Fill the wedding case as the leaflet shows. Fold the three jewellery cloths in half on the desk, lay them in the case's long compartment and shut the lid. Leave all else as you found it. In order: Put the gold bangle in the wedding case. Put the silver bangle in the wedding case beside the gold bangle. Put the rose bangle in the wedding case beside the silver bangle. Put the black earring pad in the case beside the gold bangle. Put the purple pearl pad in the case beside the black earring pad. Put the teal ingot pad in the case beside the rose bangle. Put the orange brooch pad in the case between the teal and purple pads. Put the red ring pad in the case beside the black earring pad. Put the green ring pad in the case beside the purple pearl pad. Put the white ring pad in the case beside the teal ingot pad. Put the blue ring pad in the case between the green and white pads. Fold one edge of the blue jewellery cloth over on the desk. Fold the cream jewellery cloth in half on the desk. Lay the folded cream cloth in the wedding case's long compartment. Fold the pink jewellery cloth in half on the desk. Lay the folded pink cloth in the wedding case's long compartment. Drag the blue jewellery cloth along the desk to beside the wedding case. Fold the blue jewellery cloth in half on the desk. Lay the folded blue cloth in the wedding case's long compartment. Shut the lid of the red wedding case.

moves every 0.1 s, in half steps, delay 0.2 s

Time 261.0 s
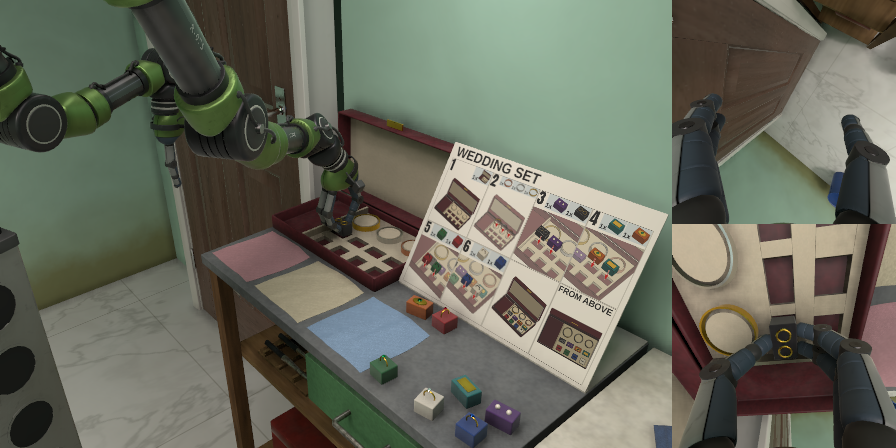C529 R499668560500600500421500439023t500480646i512520646m488520646e456579474 L411641597525588541455548425126t500575645i512426647m488426647e361587513

R499498498
hold
hold
hold
hold
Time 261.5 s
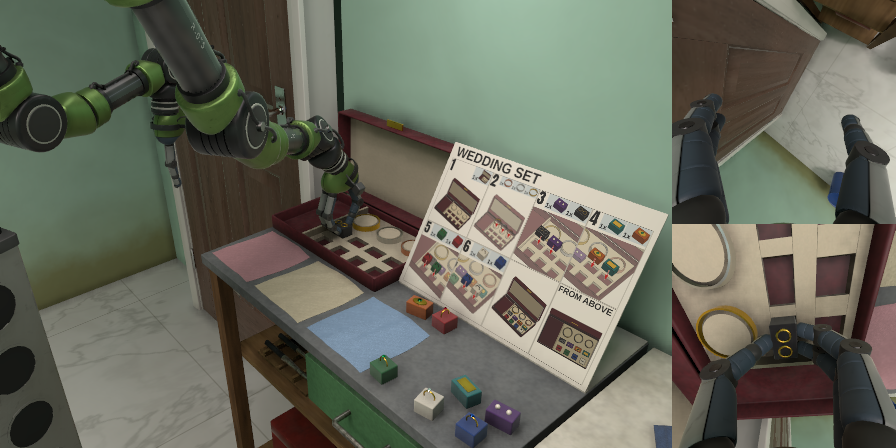C529 R499669560500600500421500439023t500480646i512520646m488520646e456579475 L411641597525588541455548425126t500575645i512426647m488426647e361587513

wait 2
R499498496
hold
R497500497
R497502497
R497504497
hold
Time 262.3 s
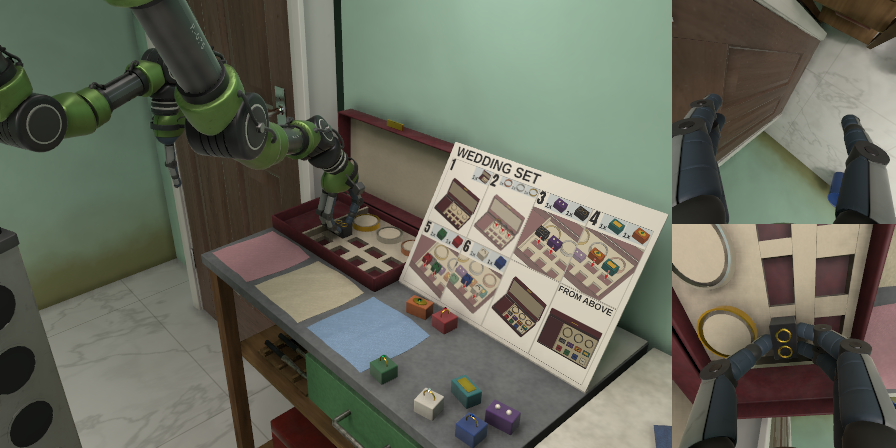C529 R498669560500600500421500439023t500480646i512520646m488520646e456579474 L411641597525588541455548425126t500575645i512426647m488426647e361587513

R499502498
R499504498
hold
hold
hold
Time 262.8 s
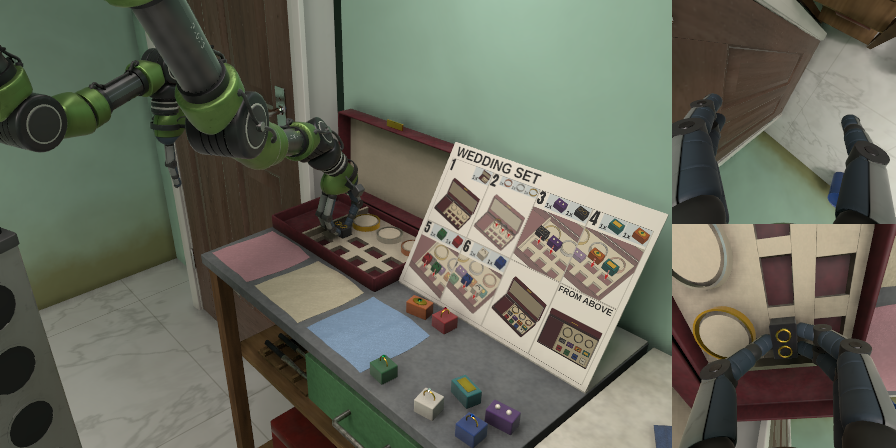C529 R498670560500600500421500439023t500480646i512520646m488520646e456579475 L411641597525588541455548425126t500575645i512426647m488426647e361587513

Rt500509497i500493498m500493498
Rt500504499i500497499m500497499
Rt500499500i500501500m500501500
Rt500498500i500502500m500502500
Rt500497500i500503500m500503500
hold
Rt500497500i500501500m500501500
Ri500499500
Ri500499500
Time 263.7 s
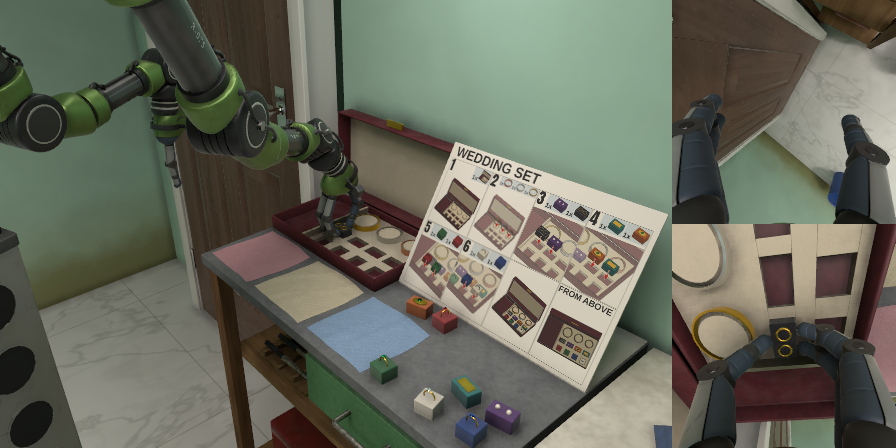C529 R498671560500600500421500439031t500476646i512524646m488524647e456578475 L411641597525588541455548425126t500575645i512426647m488426647e361587513

hold
hold
Rt500500499
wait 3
R499494498i500501500
R499486496
R499474496
R499464496
R498452494
R499444490
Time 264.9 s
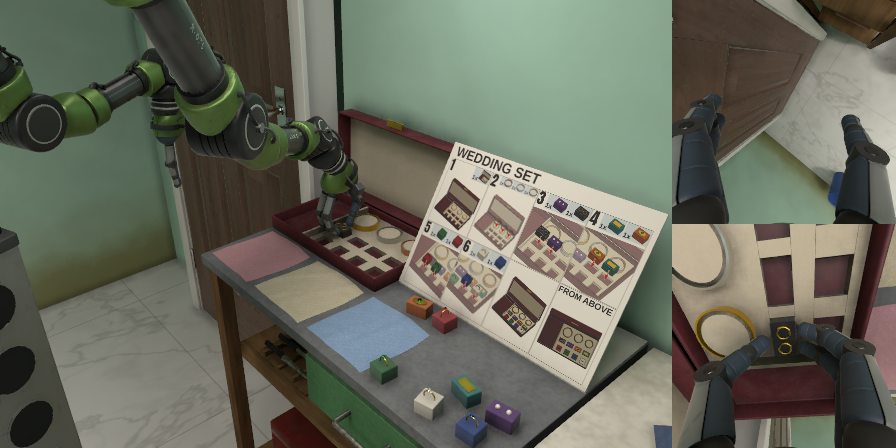C529 R498669560500600500421500439031t500475645i512524646m488524647e456579474 L411641597525588541455548425126t500575645i512426647m488426647e361587513

R502446475500510500500
R508454459500520500500
R514472436500532500500
R521486420498538501500
R524496411498544501500
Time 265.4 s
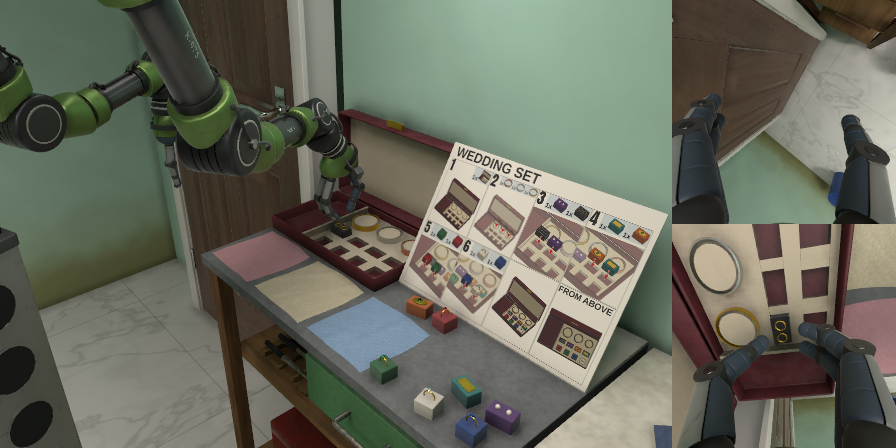C529 R499658556500600500418501443031t500475645i512524646m488524647e454583467 L411641597525588541455548425126t500575645i512426647m488426647e361587513

R526498409500546500500
R523498407500546500500
R523498407500544500500
R523498407498544501500
R523498407498544501500
